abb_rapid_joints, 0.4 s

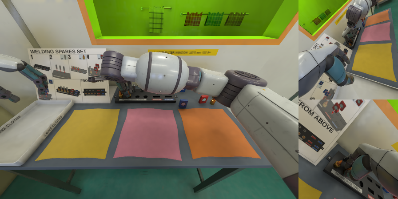R joints 121 16 -81 107 41 -99 77, 750 129 52, 11 -11 -99, 99 7 10, 6, tips 21 42 153, 30 68 155, 5 69 155. L joints 116 94 -59 117 115 -73 -24, 567 447 182, 0 0 -100, -66 75 0, 50, tips 21 -23 153, 30 -93 155, 5 -93 154. Torso joints 244. Base. Head 0 40. Camera 274 0 400, 77 0 -64, 0 -100 0
T_ROB_R: MoveAbsJ [120.7,16.3,-80.8,106.9,41.4,-98.9,76.7], vmax, fine, tool0;
T_ROB_R: g_MoveTo 6.2;
T_ROB_R: Set_thumb [21.3,42.0,153.1];
T_ROB_R: Set_index [30.3,68.0,154.7];
T_ROB_R: Set_middle [5.3,69.2,154.7];
T_ROB_L: MoveAbsJ [116.4,93.7,-58.9,116.7,114.6,-73.2,-23.9], vmax, fine, tool0;
T_ROB_L: g_MoveTo 49.8;
T_ROB_L: Set_thumb [21.2,-22.7,153.3];
T_ROB_L: Set_index [29.9,-92.9,155.0];
T_ROB_L: Set_middle [5.4,-93.0,154.3];
Set_torso [243.5];
Set_base [0.0,0.0,0.0];
Set_head [0.1,40.1];

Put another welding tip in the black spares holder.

T_ROB_R: g_MoveTo 11.9;
T_ROB_R: Set_thumb [21.2,38.0,153.3];
T_ROB_R: Set_index [30.4,71.8,154.9];
T_ROB_R: Set_middle [5.1,72.9,155.0];
T_ROB_L: g_MoveTo 50.0;
T_ROB_L: Set_thumb [21.4,-22.8,153.3];
Set_base [-0.1,0.0,0.0];
